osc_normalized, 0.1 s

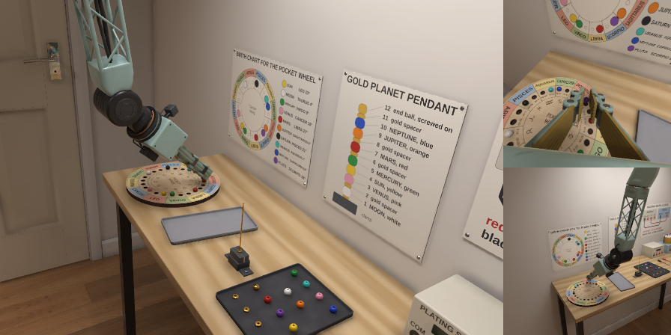R 852 398 60, 72 14 -68, 19 -98 0, 12. Base. Camera 346 -567 564, 52 75 -41, 84 -54 8

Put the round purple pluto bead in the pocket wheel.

[0.000, 0.000, 0.000, 0.000, 0.000, 0.000, 0.90, 0.000, 0.000, 0.000]
